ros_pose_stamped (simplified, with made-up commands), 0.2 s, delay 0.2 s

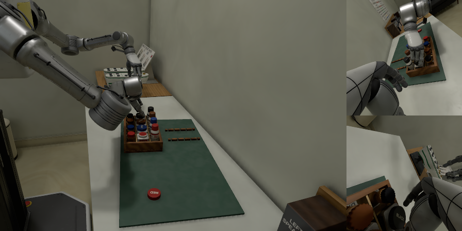R 563 75 98, 43 5 -90, -16 99 -2, 34, tips 13 16 134, 16 86 136, 7 47 80, -11 44 71. L 573 309 211, 0 0 -100, -34 94 0, 60, tips 12 -13 134, 26 -89 136, 7 -89 135, -11 -44 71. Base. Camera 310 -1050 636, 33 84 -43, 94 -34 7
right_pose: {position: {x: 0.5632, y: 0.0755, z: 0.0979}, orientation: {x: -0.081, y: 0.971, z: 0.010, w: 0.224}}
right_gripper: {position: 0.0341}
right_thumb: {thumb_x: 0.0129, thumb_y: 0.0159, thumb_z: 0.1340}
right_index: {index_x: 0.0159, index_y: 0.0856, index_z: 0.1357}
right_middle: {middle_x: 0.0068, middle_y: 0.0468, middle_z: 0.0800}
right_ring: {ring_x: -0.0106, ring_y: 0.0438, ring_z: 0.0712}
left_pose: {position: {x: 0.5732, y: 0.3095, z: 0.2113}, orientation: {x: 0.173, y: -0.985, z: -0.001, w: 0.001}}
left_gripper: {position: 0.0597}
left_thumb: {thumb_x: 0.0124, thumb_y: -0.0130, thumb_z: 0.1337}
left_index: {index_x: 0.0256, index_y: -0.0891, index_z: 0.1356}
left_middle: {middle_x: 0.0069, middle_y: -0.0886, middle_z: 0.1351}
left_ring: {ring_x: -0.0111, ring_y: -0.0439, ring_z: 0.0715}
base: {forward: 0.0000, left: 0.0000, turn_left: 0.000}

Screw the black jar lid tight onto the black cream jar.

right_pose: {position: {x: 0.5654, y: 0.0729, z: 0.0995}, orientation: {x: -0.284, y: 0.934, z: 0.064, w: 0.207}}
right_gripper: {position: 0.0343}
right_thumb: {thumb_x: 0.0130, thumb_y: 0.0153, thumb_z: 0.1340}
right_index: {index_x: 0.0159, index_y: 0.0859, index_z: 0.1357}
right_middle: {middle_x: 0.0068, middle_y: 0.0467, middle_z: 0.0792}
right_ring: {ring_x: -0.0106, ring_y: 0.0438, ring_z: 0.0707}
left_pose: {position: {x: 0.5732, y: 0.3103, z: 0.2110}, orientation: {x: 0.172, y: -0.985, z: 0.000, w: 0.001}}
left_gripper: {position: 0.0598}
left_thumb: {thumb_x: 0.0127, thumb_y: -0.0129, thumb_z: 0.1337}
left_index: {index_x: 0.0255, index_y: -0.0894, index_z: 0.1353}
left_middle: {middle_x: 0.0066, middle_y: -0.0889, middle_z: 0.1348}
left_ring: {ring_x: -0.0111, ring_y: -0.0439, ring_z: 0.0716}
base: {forward: 0.0000, left: -0.0001, turn_left: 0.000}
